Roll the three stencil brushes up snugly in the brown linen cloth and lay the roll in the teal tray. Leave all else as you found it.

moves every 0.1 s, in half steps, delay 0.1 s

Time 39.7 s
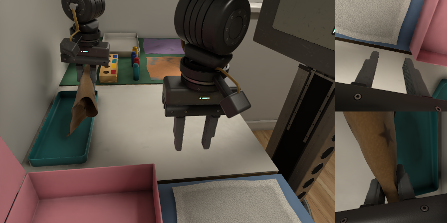C534 R449582390490599498402490485018e496496437 L514573328500600500401500487040e565485299

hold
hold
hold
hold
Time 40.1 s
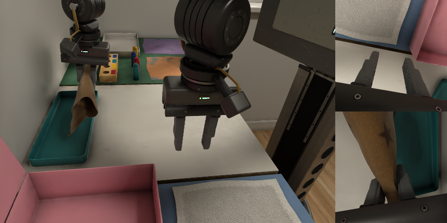C534 R449582390490599498402490485018e496496437 L514573328500600500401500487040e565485299

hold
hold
R501534502
R496564500501500502500
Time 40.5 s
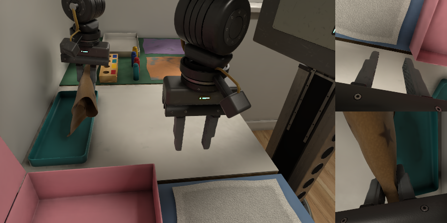C534 R449582390490599498402490485018e496496437 L514573328500600500401500487040e565485299

R476570499500500507500
R456552494498500513500e501554483
R448546492498500515500e509560476
R445542492498500515500e515564467
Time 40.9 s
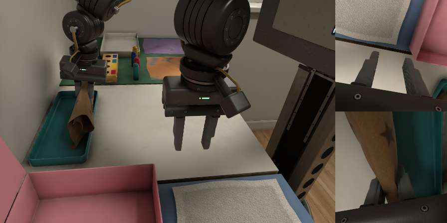C534 R444595390486599498402486485018e495507434 L514573328500600500401500487040e565485299

R448542492498500515500e517566463
R451540493497502514500e525568461
R456534494498502513500e531566459
R466526495499500510500e526554470
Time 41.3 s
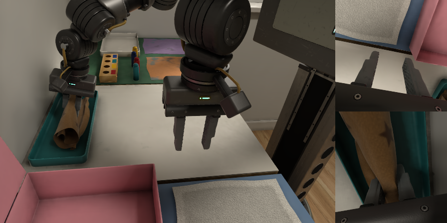C534 R433604389476597496404476486018e499521427 L514573328500600500401500487040e565485299

R481514495
R492504498499498503500
hold
hold
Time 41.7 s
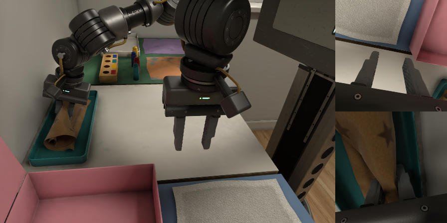C534 R428608388471596496405471486018e503529422 L514573328500600500401500487040e565485299

hold
R513496502501500494532
R524492504503500489500
R528490504502500487500
